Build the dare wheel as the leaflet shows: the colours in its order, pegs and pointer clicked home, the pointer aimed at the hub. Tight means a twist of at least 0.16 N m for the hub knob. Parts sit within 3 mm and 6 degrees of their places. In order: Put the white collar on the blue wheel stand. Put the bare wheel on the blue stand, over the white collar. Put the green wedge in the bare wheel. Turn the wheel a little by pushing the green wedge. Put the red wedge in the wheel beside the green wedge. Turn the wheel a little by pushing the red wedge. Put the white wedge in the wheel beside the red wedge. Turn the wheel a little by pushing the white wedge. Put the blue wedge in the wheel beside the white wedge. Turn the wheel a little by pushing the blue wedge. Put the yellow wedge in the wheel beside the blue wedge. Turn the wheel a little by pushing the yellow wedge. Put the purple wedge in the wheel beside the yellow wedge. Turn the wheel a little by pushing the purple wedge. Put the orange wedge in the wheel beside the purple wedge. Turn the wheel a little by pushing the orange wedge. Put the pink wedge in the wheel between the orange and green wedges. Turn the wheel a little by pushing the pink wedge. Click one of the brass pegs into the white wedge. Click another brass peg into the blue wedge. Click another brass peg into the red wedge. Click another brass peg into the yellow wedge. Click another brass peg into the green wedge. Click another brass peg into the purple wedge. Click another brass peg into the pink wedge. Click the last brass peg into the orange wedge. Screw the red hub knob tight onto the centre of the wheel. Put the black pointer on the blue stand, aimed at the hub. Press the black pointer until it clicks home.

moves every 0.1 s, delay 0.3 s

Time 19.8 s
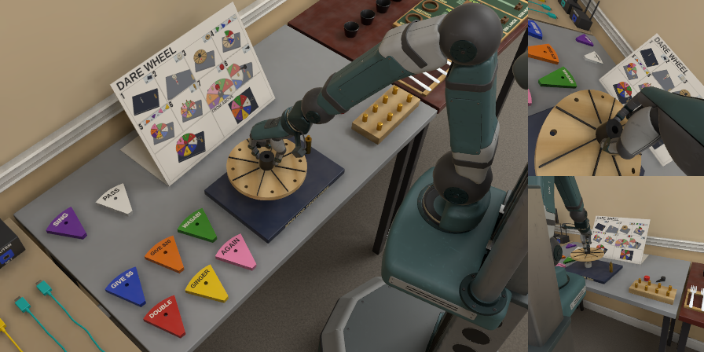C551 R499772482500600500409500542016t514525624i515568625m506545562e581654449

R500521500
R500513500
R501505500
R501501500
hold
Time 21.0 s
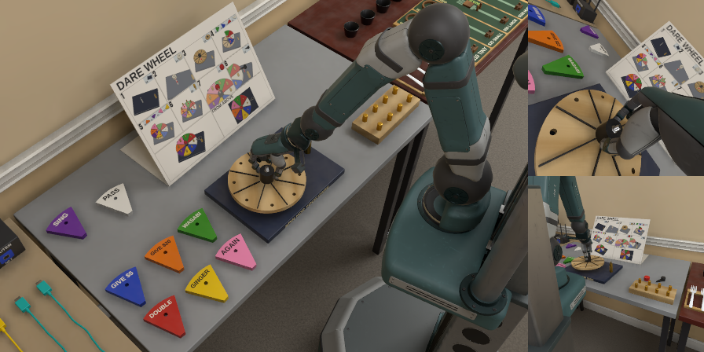C551 R499784482500600500409500542019t515523624i515570626m506545562e571657453

Rt500493500i500506500
Rt500498500m500500506
R500499500t500496500i500504500m500500506
R500496500t500484500i500516500m500499505
R500492500t500475498i500525498
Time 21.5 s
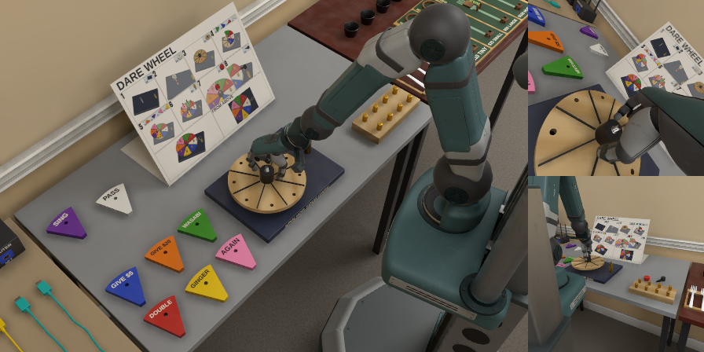C551 R499784482500600500409500542034t515514624i515580626m506544569e571657453

R500487500
R499485499
R493491495498501501500
R484500489496502502500
R471507481493504504500
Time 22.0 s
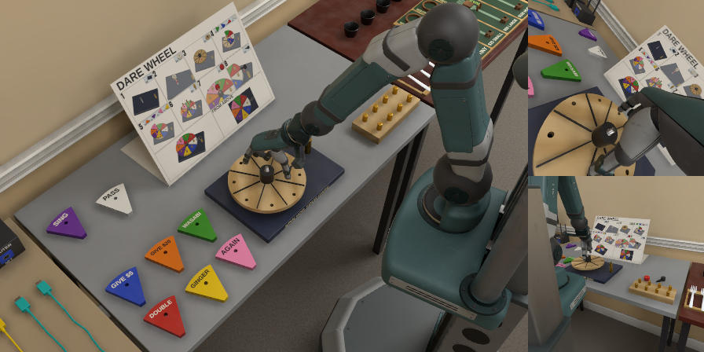C551 R499779482500600500409500542070t515489623i515605624m506543574e575656451

R461511473490506506500
R455512468488507507500
R452512466487508507500
R453512467487509506500
R456511469487508506500
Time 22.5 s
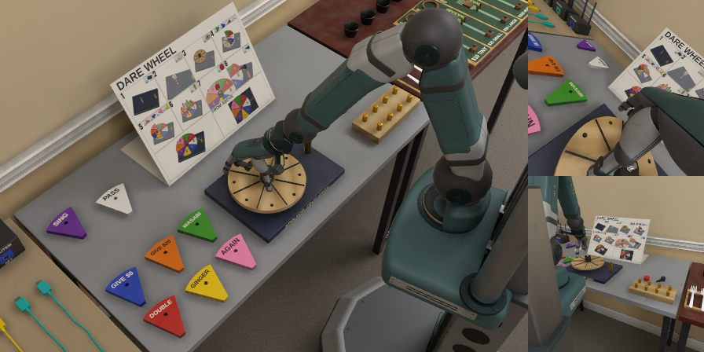C551 R482782470491599486413499549071t515488623i515606624m506543574e564660452

R467509475490507505500
R479506483493504503500
R489502491497502502500
R496500497499501501500
hold
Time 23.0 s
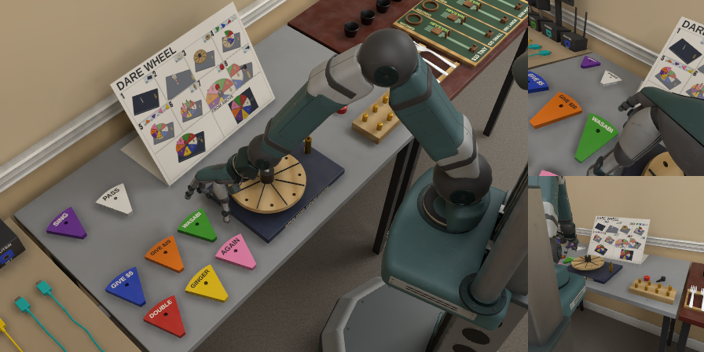C551 R462787456480593468420503560071t515488623i515606624m506543574e549668449

hold
hold
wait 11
R499508498500500500500
R498516496
R496524495500499500500
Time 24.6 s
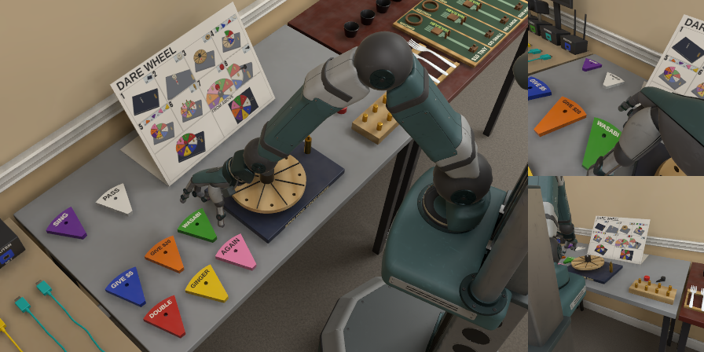C551 R461787455479592468420503560071t515488623i515606624m506543574e549668449

R496528494
R497524495500499500500
R498516496
R500508498
hold
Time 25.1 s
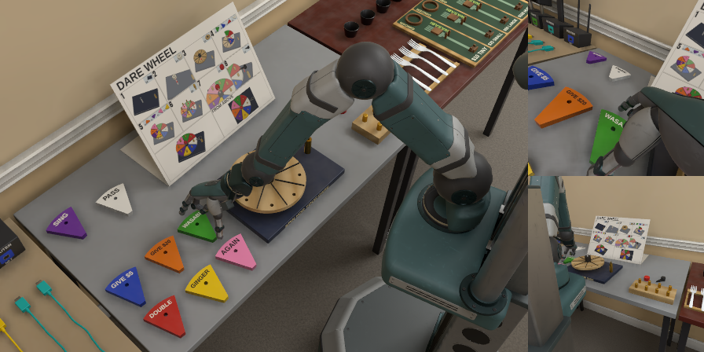C551 R459799453480592467419504559071t515488623i515606624m506543574e540675449

hold
R500500500
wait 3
Rt500506502i500494502
R500500500501499500500t500512502i500489502
Rt500510501
Rt500503501i500496501
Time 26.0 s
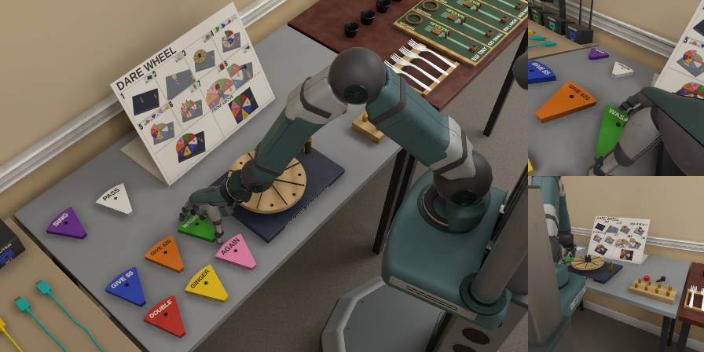C551 R459801452480592467419504559071t515488623i515605624m506543574e539677449

R500500500500499499500t500506502i500493502
R500500500501498499500t500513503i500487503m500500497
R499500499503496498500t501519502i501482503
R499500499506492496500t500518502m500500497
R498500498510485494500m500500497
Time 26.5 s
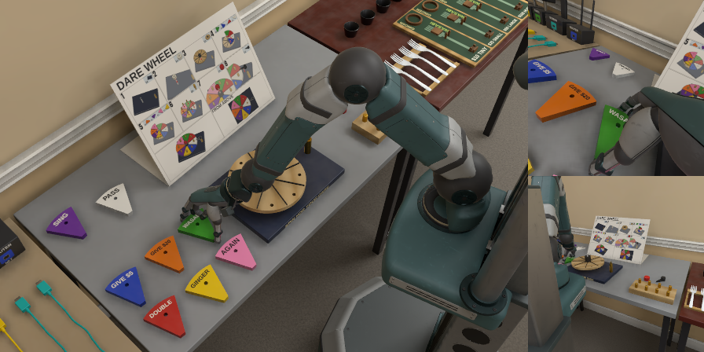C551 R459801452481593468418503558062t515494624i515599625m506543574e539677449

R498500498514480493500m500500497
R499500497515477493500m500500497
R499500497515477495500
R499501498512482497500m500500497
R500501498507489498500
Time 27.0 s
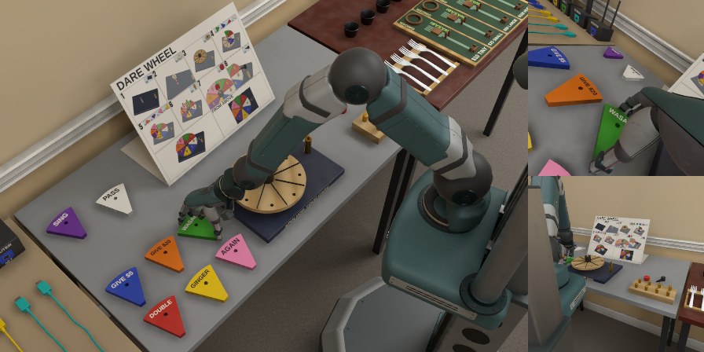C551 R459801452496598482407503536061t516495625i516599626m507543568e539676448

R500501500500500500500
R500499501495508501500m500501498
R501491502495508501500
R502479504
R504463509500503500500
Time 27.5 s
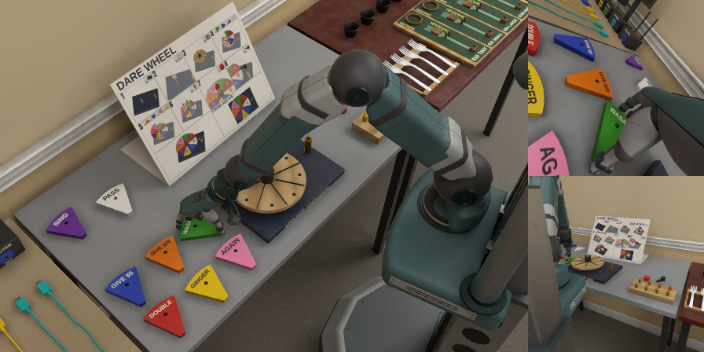C551 R459801452502600495402503518061t515495625i516599626m507543565e539676448

R508452516500504500500
R516457529500507500500
R523470543500510499500
R526484552500512499500
R528495555500513500500
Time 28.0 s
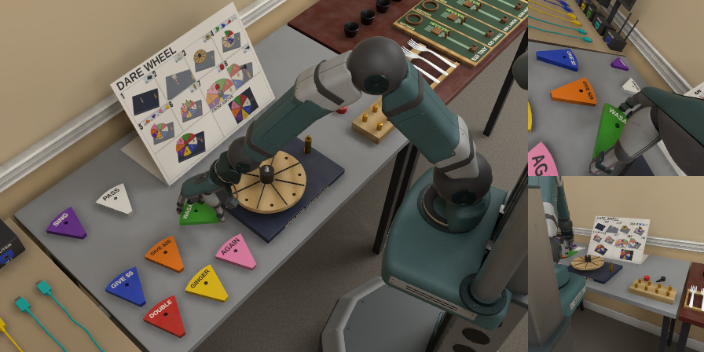C551 R462784457500600491404503527061t515495625i516599626m507544564e552666449

R529500555500513500500
R528502553500512499500
R521505541501509500500
R514507528501506500500t501517502i499483502m500501499
R508505515
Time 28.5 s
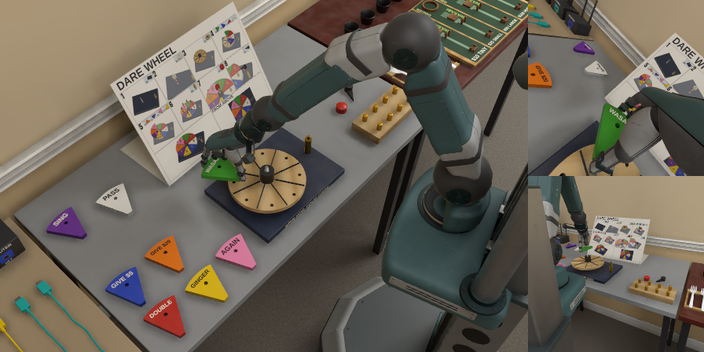C551 R476778484499600491412504548061t515495625i516599626m507544564e562662456

hold
hold
hold
hold
hold
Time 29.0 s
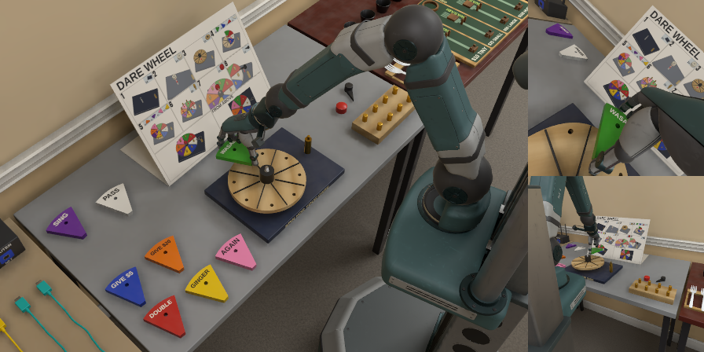C551 R481780494498600491416503554062t515495625i515598625m507545563e562662459

R501508499
R502516499
R502518499
R501514499
R500508500
R500502500
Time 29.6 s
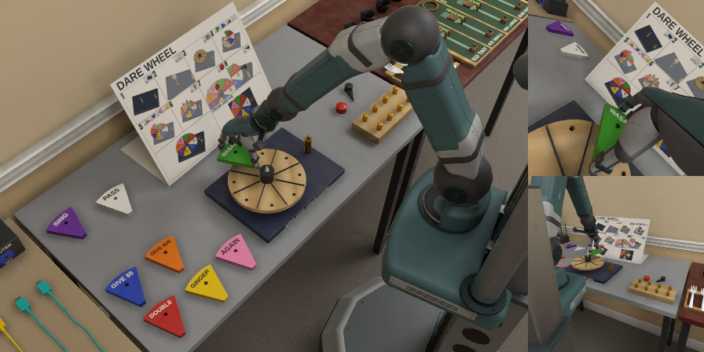C551 R482783493499600491416503554062t515495625i515598625m507545563e560663460

hold
hold
R500500501499500499500t500513501i501488502
R499499501498500497500t500504501i500496501
R499498501498500497500t500499500i500501500
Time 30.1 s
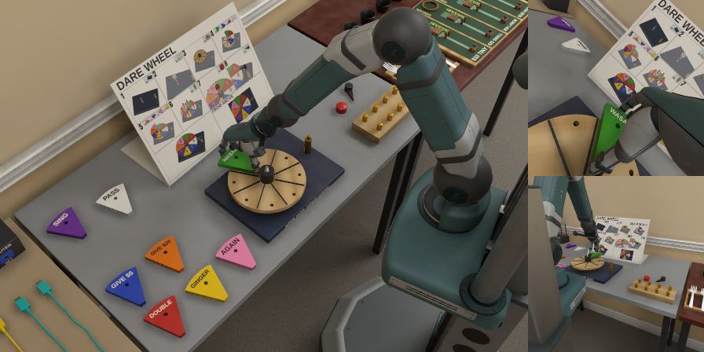C551 R482787493498600491416503554062t515495625i515598625m507545563e558665461

R499497501499500497500t500497500i500503500
R498496501497500494500t500496499i500504499
R497494502495500490500t500495499i500505499m500499505
R497493503494500487500m500498507
R498492503493500485500m500498507
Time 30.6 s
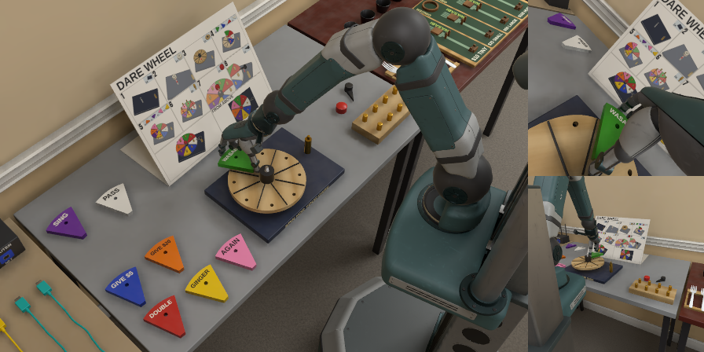C551 R482786494504599489416509554066t515492624i515602625m507545563e557665461

R501492502493500485500m500500506
R503494501494500487500m500500504
R506496497496499492500m500500503
R509499494498499496500
R509499494
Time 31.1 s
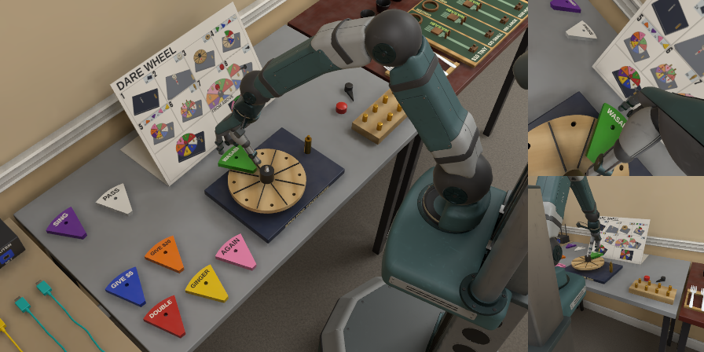C551 R482782494528593477422536551072t515488623i515606623m507543572e553668464

R507500495
R503500496500499500500
R499500495500498500500i501499501
R496500491500496499500i501497501
R494500487500495499500
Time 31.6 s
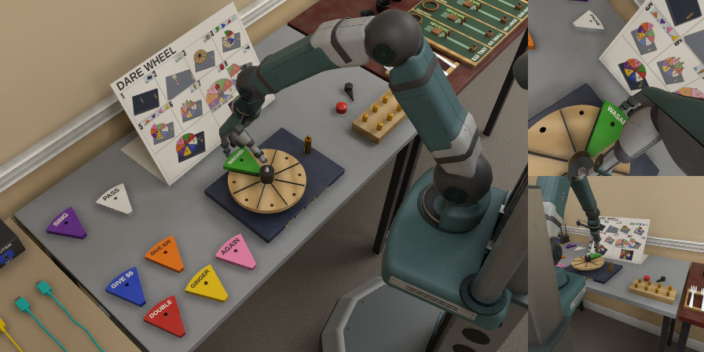C551 R486781492533591475424542550072t515488623i515608623m506543574e555667463

R493501482500493500500i500496502
R494500477501491500500i500495502
R496500475501490499500
R498500474500491499500i500494502
R500500477500493499500i500493502
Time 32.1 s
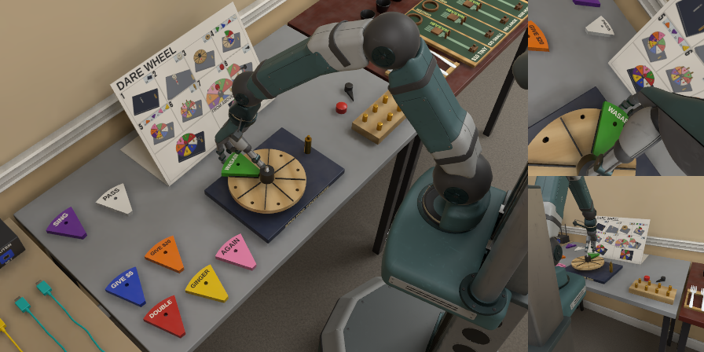C551 R483781485536591479420542542073t515488623i516608623m506543574e553667460

R502500482500494500500
R503501488500496500500
R503500493500498500500i499494502
R502500497
Ri498492502
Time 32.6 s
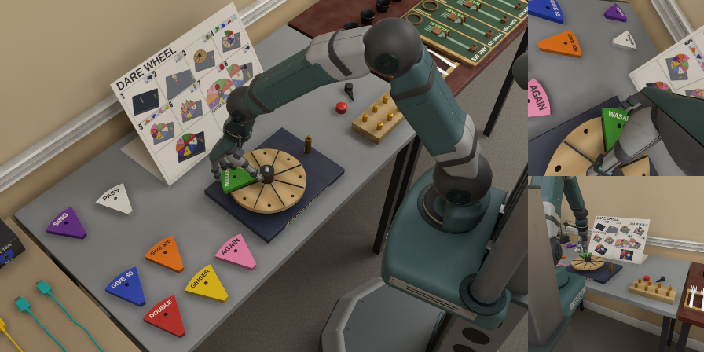C551 R482781474539591485414542530072t515488623i516606623m506543574e553666455

Ri498491502
Ri498491502
Ri498490502
Ri498489502
Ri498488503
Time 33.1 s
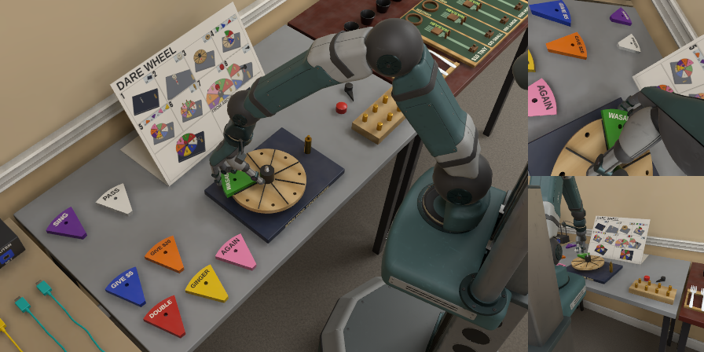C551 R482781473539591486414542529071t515488623i516605624m506543574e554666455

Ri498487503
Ri498486503
hold
R501500501500500499500t500503501i498483503
R497500501
R495496500500500499500
R496490500
R497489496500499500500
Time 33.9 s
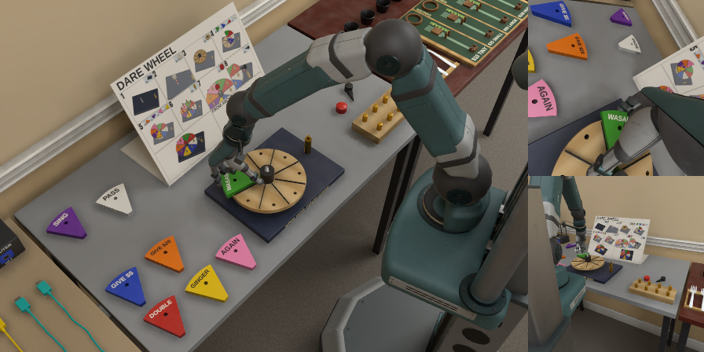C551 R481781472539591486414542528067t515489623i516600625m506543574e553666455

R496495487500497501500i500502500
R493501473501493502500i501512498
R491504457501489503500i501514498
R490505446501487504500i501510498
R489505441501486504500
